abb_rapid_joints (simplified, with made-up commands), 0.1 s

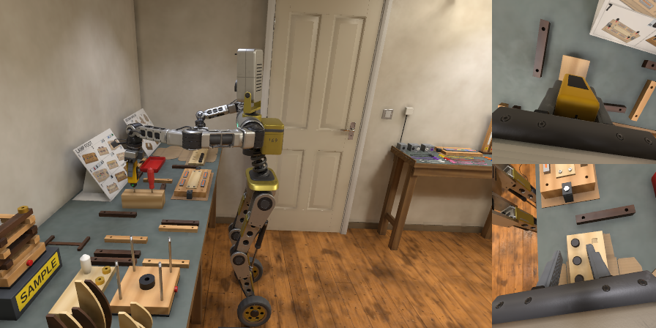R joints 39 94 -54 98 -53 75 -96, 332 -400 127, -1 56 -83, 100 2 0, 42. L joints 93 26 -93 55 90 -82 27, 619 209 175, 15 -1 -99, -4 -100 0, 42. Torso joints 463. Base. Camera 227 1566 742, -10 -93 -35, -99 9 5
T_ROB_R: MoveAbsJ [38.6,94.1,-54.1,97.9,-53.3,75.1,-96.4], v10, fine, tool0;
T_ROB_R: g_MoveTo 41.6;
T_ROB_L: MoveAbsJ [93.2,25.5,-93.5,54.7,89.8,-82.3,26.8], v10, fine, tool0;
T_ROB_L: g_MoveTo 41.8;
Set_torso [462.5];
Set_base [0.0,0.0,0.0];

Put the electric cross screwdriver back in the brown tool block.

T_ROB_R: MoveAbsJ [36.7,96.5,-53.5,99.7,-68.6,72.0,-90.0], v400, fine, tool0;
T_ROB_L: MoveAbsJ [92.6,25.6,-93.5,55.0,89.5,-81.7,27.0], v50, fine, tool0;
T_ROB_L: g_MoveTo 30.8;
Set_base [-0.1,0.0,0.0];
